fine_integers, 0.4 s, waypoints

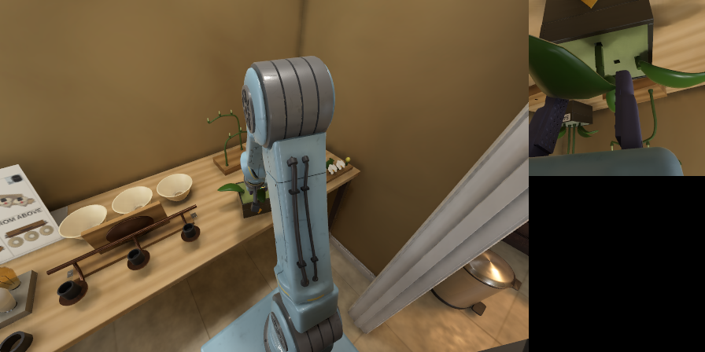R 460 -129 161, 35 -11 -93, 30 95 0, 44. Camera 9 136 696, 61 -43 -66, -58 -82 0
45989,-12913,16146,4263,27374,-774,4378

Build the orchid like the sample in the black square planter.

45995,-12920,13614,4245,27375,-780,3419
